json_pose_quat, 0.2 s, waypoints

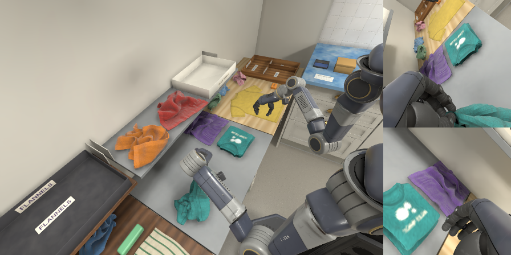R 402 -379 233, 1 0 -100, 99 17 0, 40, tips 15 19 124, 21 74 125, 4 74 125, -13 75 122, -28 77 109. L 511 115 256, 23 2 -97, -7 100 0, 0, tips 15 -44 122, 21 -57 125, 4 -54 124, -13 -51 122, -27 -53 109. Base. Camera 250 497 978, 43 -56 -71, -84 -54 -8
{"right": {"position": [0.402, -0.379, 0.233], "rotation": [0.003, 0.643, 0.766, 0.000], "gripper": 0.040, "thumb": [0.015, 0.019, 0.124], "index": [0.021, 0.074, 0.125], "middle": [0.004, 0.074, 0.125], "ring": [-0.013, 0.075, 0.122], "little": [-0.028, 0.077, 0.109]}, "left": {"position": [0.511, 0.115, 0.256], "rotation": [0.116, -0.035, 0.993, 0.004], "gripper": 0.000, "thumb": [0.015, -0.044, 0.122], "index": [0.021, -0.057, 0.125], "middle": [0.004, -0.054, 0.124], "ring": [-0.013, -0.051, 0.122], "little": [-0.027, -0.053, 0.109]}, "base": [0.000, 0.000, 0.000]}

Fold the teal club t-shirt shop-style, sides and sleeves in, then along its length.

{"right": {"ring": [-0.013, 0.076, 0.122], "little": [-0.027, 0.077, 0.109]}, "left": {"position": [0.512, 0.093, 0.234], "rotation": [0.106, -0.035, 0.994, 0.003], "thumb": [0.017, -0.052, 0.118], "index": [0.020, -0.048, 0.122], "middle": [0.004, -0.054, 0.123]}}
